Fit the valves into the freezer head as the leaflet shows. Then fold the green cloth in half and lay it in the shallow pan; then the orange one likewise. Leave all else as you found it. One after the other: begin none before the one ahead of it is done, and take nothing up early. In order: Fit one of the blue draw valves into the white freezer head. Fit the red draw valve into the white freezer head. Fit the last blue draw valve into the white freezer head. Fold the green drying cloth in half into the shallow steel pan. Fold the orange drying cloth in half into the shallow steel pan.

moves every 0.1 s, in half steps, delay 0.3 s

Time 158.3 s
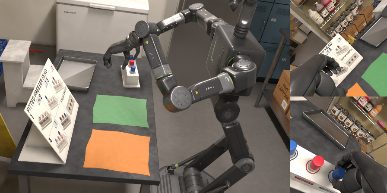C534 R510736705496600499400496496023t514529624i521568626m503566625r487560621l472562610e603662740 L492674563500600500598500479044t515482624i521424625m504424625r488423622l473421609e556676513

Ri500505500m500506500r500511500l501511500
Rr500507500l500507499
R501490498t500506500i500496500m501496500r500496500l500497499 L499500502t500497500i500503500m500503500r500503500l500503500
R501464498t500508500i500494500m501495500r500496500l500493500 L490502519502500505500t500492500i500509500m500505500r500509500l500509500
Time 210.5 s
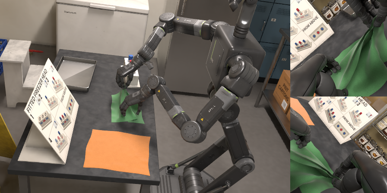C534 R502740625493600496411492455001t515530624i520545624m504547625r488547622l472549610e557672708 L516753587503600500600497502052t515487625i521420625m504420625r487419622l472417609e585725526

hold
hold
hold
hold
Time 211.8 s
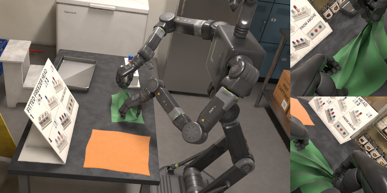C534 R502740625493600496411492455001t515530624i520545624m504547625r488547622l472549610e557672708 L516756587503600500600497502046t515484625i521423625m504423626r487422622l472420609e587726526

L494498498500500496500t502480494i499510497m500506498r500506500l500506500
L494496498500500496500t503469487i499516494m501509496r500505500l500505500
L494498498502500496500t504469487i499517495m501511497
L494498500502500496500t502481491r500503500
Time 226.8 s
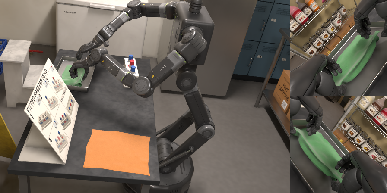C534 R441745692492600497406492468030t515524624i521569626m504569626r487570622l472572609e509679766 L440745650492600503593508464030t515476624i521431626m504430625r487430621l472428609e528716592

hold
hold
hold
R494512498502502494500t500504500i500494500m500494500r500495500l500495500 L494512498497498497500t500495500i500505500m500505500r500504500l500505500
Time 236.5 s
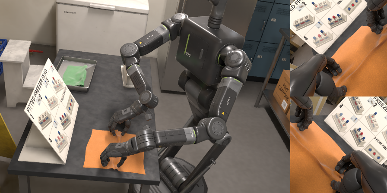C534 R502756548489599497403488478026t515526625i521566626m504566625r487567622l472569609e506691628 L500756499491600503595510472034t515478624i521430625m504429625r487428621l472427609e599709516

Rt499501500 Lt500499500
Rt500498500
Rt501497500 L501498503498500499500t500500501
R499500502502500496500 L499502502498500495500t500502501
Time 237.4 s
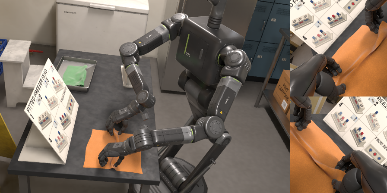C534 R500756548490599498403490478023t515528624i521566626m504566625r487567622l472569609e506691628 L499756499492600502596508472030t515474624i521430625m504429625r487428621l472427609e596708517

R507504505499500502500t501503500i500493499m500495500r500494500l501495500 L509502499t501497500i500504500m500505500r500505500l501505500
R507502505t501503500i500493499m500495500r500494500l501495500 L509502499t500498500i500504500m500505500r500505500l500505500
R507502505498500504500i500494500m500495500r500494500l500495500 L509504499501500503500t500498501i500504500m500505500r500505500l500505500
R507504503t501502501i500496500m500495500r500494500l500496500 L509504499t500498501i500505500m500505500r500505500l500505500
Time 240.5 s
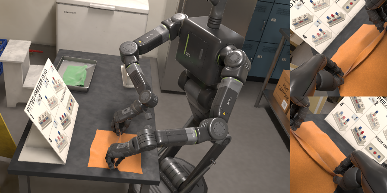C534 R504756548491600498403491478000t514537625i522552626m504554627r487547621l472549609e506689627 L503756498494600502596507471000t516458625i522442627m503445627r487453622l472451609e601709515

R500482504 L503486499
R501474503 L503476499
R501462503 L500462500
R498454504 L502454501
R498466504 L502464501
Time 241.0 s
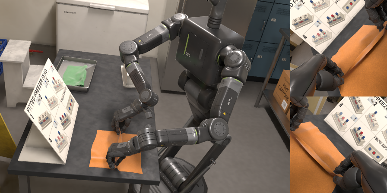C534 R504754549491600498403491478000t514537625i522552626m504554627r487547621l472549609e505688627 L503755498494600502596506471000t516459625i522443627m503446626r487453622l472451609e601708515

hold
hold
R501498503
hold
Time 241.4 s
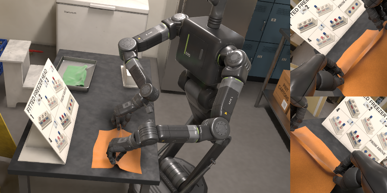C534 R504747549491600498403491478000t514537625i522552626m504554627r487547621l472549609e503685628 L504748498494600502596506471000t516459625i522443627m503446626r487453622l472451609e602707513

L499496502
R500482504 L499480502
R500454504 L499452502
R500422504 L500418500
R501400503 L502398501
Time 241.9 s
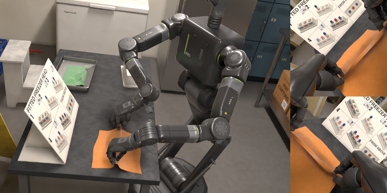C534 R504747549491600498403491478000t514537625i522552626m504554627r487547621l472549609e503684627 L504748498494600502596506471000t516459625i522443627m503446626r487453622l472451609e601706513

R499390508500498500500 L503386508500496500500
R494390519501492498500 L505386519500492500500
R484410537503484497500 L511404540499482497500
R472438556504472495500 L518432564500472496500
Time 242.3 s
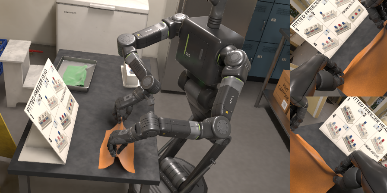C534 R504737549491600498403491478000t514537625i522552626m504553627r487547621l472549609e501678628 L503738498494600502596506471000t516459625i522443627m503446626r487453622l472451609e601702510

R465466568502464494500 L521462583500464496500
R463482573502462494500 L523480590500462496500
R463488571502462494500e468498612 L524488593500462496500
R464492569503462493500e477498612 L525492589502462496500
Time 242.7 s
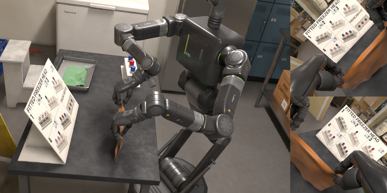C534 R501717554493600499406493468000t514537625i522551626m504553627r487547621l472549609e494667636 L505717505495600501598505483000t516459625i522443627m503446626r487453622l472451609e602698507

R466492564503464493500 L522492581502464496500
R472494556502470494500 L519494569502470496500
R482494538501480498500 L512494549499478497500
L508496523
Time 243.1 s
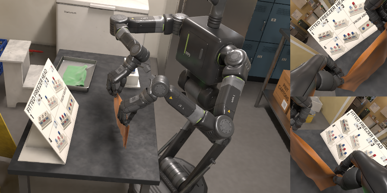C534 R494714567496600499415496447000t514537625i522551626m504553626r487547621l472549609e488665658 L510714520497600500600503506000t515459625i522443627m503446626r487453622l472451609e604702509

R500498504
hold
L503498499
R501498503
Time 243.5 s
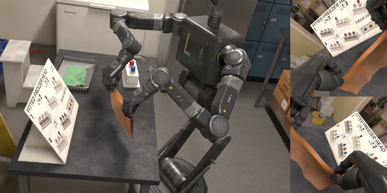C534 R489713577499600500427499432000t514537625i522551626m504553626r487547621l472549609e487664670 L513713532499600499597501525000t515459625i522443627m503446626r487453622l472451609e600705513

hold
hold
hold
hold
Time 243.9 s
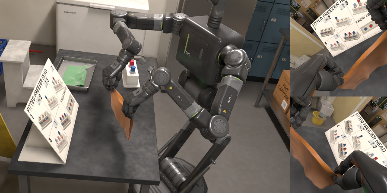C534 R490714576499600500426499432000t514537625i522551626m504553626r487547621l472549609e487664670 L513713532499600499597501525000t515459625i522443627m503446626r487453622l472451609e600704512

hold
B500498498
B500491490
B499480476
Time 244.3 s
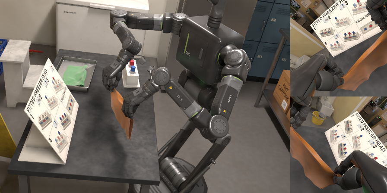C534 R489713576499600500426499432000t514537625i522551626m504553626r487547621l472549609e487664670 L513713532499600499597501525000t515459625i522443627m503446626r487453622l472451609e600704512

B498467461
B497456449
B497447439
B496442432
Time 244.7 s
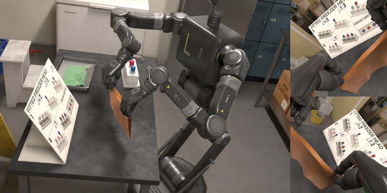C534 R487713581499600500424500435000t514537625i522551626m504553626r487547621l472549609e486664677 L509714536499600500598501522000t515459625i522443627m503446626r487453622l472451609e595704516

B495438427
B494437426
L507496499500500500500 B495440429
B495444434
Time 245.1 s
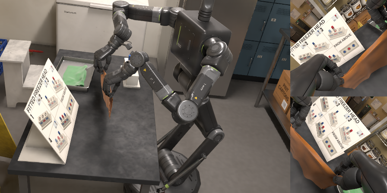C534 R472714621500600500414499448000t514537625i522551626m504553626r487547621l472549609e488664714 L486713573500600499600500505000t515459625i522443627m503446626r487453622l472451609e568704537

L503498497 B496451442
R502498496 B497460452
B499471466
B500483480
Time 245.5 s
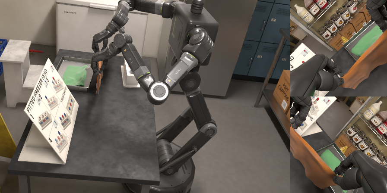C534 R464713670499600500406499467000t514537625i522551626m504553626r487547621l472549609e498664757 L468713620500600500599500485000t515459625i522443627m503446626r487453622l472451609e541704567

hold
hold
hold
hold
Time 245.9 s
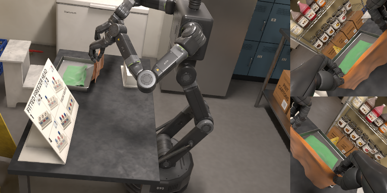C534 R464713696499600499403499477000t514537625i522551626m504553626r487547621l472549609e507664778 L463713646500600499597500474000t516459625i522443627m503446626r487453622l472451609e529704585

hold
hold
L501498503
hold
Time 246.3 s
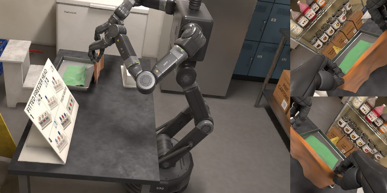C534 R464713694499600500403499477000t514537625i522551626m504553626r487547621l472549609e507664778 L463713644500600500597500474000t516459625i522443627m503446626r487453622l472451609e529704585

hold
hold
hold
hold
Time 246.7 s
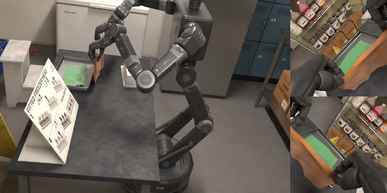C534 R464714695499600500403499477000t514537625i522551626m504553626r487547621l472549609e507664779 L463713645500600500597500474000t516459625i522443627m503446626r487453622l472451609e529704586

hold
L502498501
hold
R502520501 L502520501
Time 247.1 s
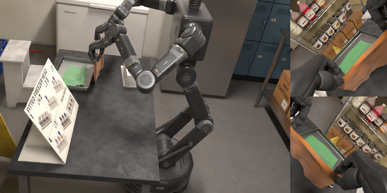C534 R464714695499600500403499477000t514537625i522551626m504553626r487547621l472549609e507664779 L463713645500600500597500474000t516459625i522443627m503446626r487453622l472451609e529704586

R501550503 L500550504500502500500
R482568506 L484570506
R456568505 L459568504500502500500
R431554503500500500500 L433554504
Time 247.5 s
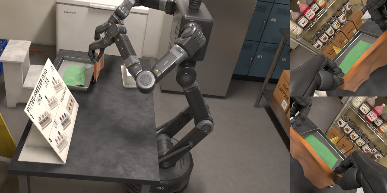C534 R464715695499600500403499477000t514537625i522551626m504553626r487547621l472549609e507664779 L462714645499600500597501474000t516459625i522443627m503446626r487453622l472451609e529705586

R419542502 L419540502
R414532503 L412532502
R417532502 L415532501
R424536500 L423536502
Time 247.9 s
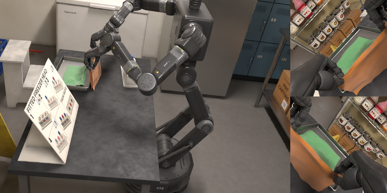C534 R456728696500600500403500477000t514537625i522551626m504553626r487547621l472549609e507671776 L455728646500600500596500473000t516459625i522443627m503446626r487453622l472451609e531709588

R432538502 L432538502
R438540502 L439540500
R443540502 L441538501
R450536500 L450538500
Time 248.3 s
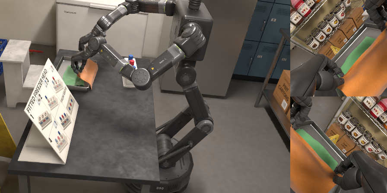C534 R441734696500600500403501477000t514537625i522551626m504553626r487547621l472549609e504673769 L440734647501600500596499473000t516459625i522443627m503446626r487453622l472451609e524707596

R459532500 L459532500
R465530500 L465528500
R465528500 L465526500
R465528500 L465528500
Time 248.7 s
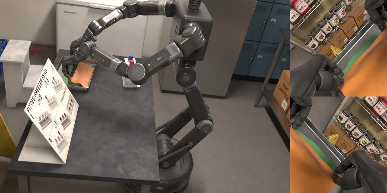C534 R427744697500600500403500477000t514537625i522551626m504553626r487547621l472549609e502677761 L426744647501600500596499473000t516459625i522443627m503446626r487453622l472451609e519705604

R467528501 L467528501
R478518501 L476518501
R491506501
hold
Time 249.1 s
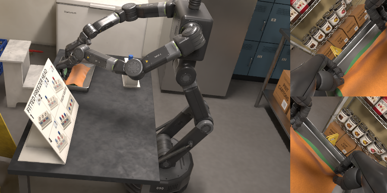C534 R420751697500600500403500477000t514537625i522551626m504553626r487547621l472549609e501681753 L419751647500600500596500473000t516459625i522443627m503446626r487453622l472451609e515702611

hold
hold
hold
R517480501 L519480501
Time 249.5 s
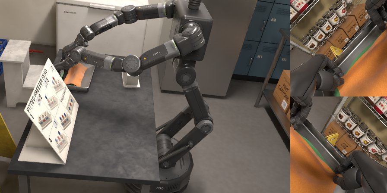C534 R417753697500600500403500477000t514537625i522551626m504553626r487547621l472549609e501682749 L415753647500600500596500473000t516459625i522443627m503446626r487453622l472451609e513700615

R535460500 L537462500
R547446502500502500500 L548450499
R552446500 L553448498
R552448500 L552446500501500498500
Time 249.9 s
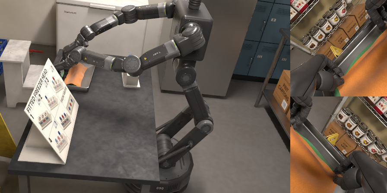C534 R418753697500600500403500477000t514537625i522551626m504553626r487547621l472549609e501682751 L416752647500600500596500473000t515459625i522443627m503446626r487453622l472451609e514701614

R552446500 L553446498e517502459
R554446501 L555444499
R556442500 L557442498
R551436498 L551436498
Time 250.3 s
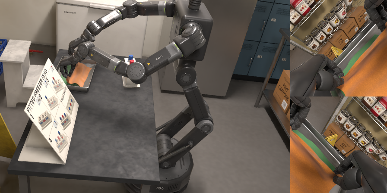C534 R427742697499600500402499478000t514537625i522551626m504553626r487547621l472549609e502676761 L426743647499600500596500473000t515459625i522443627m503446626r487453622l472451609e519705604

R538426497 L538426497502500501500
R518422494499500502500 L518420494501500503500
R493422495498500504500 L492420492501500503500
R458444491498500506500 L458440491502500505500
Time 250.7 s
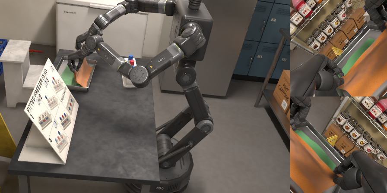C534 R437731697499600500402499478000t514537625i522551626m504553626r487547621l472549609e503671769 L436732647500600500596500473000t515459625i522443627m503446626r487453622l472451609e522705597

R429468489497498507500 L429466489503500508500
R411492490499500508500 L411492489502500510500
R409500490498500510500 L409500490502500510500
R417502491498500510500 L415502490502500510500
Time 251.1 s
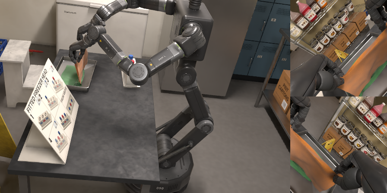C534 R436717695497600499402497478000t514537625i522551626m504553626r487547621l472549609e503664770 L435717646497600501596503473000t515459625i522443627m503446626r487453622l472451609e519700596

R431502493498500510500 L430500490502500510500
R458500497 L458498495
hold
L500496500498500504500
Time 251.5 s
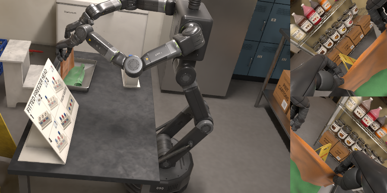C534 R420717693492600498403492478000t514537625i522551626m504553626r487547621l472549609e499665759 L419717644493600503596508473000t515459625i522443627m503446626r487453622l472451609e512693603

R504498502
L503498499
hold
hold
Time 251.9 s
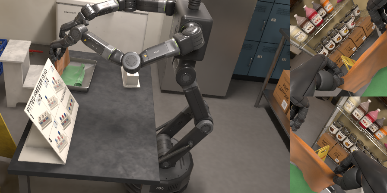C534 R412717693489599497403489478000t514537625i522551626m504553626r487547621l472549609e498666755 L411717643489599504596511473000t515459625i522443627m503446626r487453622l472451609e510691606

hold
hold
hold
hold
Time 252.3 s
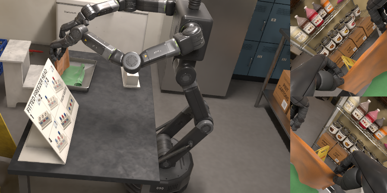C534 R412717693489599497403488478000t514537625i522551626m504553626r487547621l472549609e498666755 L411717643488599503596512473000t515459625i522443627m503446626r487453622l472451609e510691606

hold
hold
hold
hold
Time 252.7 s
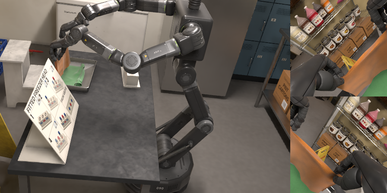C534 R412717693489599497403488478000t514537625i522551626m504553626r487547621l472549609e498666755 L411717643488599503596512473000t515459625i522443627m503446626r487453622l472451609e510691606

hold
hold
hold
hold
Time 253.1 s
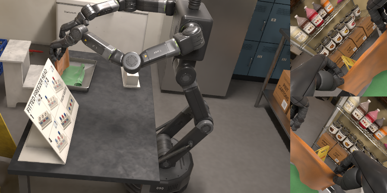C534 R412717693489599497403488478000t514537625i522551626m504553626r487547621l472549609e498666755 L411717643489599503596512473000t515459625i522443627m503446626r487453622l472451609e510691606

hold
R505520504499500502500 L505520504501500503500
R510542507498498506500 L510542507500500504500
R525554508 L526554506500500504500
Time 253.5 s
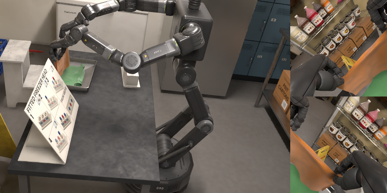C534 R412717693489599497403488478000t514537625i522551626m504553626r487547621l472549609e498666755 L411717643489599503596512473000t515459625i522443627m503446626r487453622l472451609e510691606

R541546506500500506500 L542544505500500504500
R554538506 L554538506
R560534506 L559534503501500503500e539540469
R557534504 L557536504e538534471
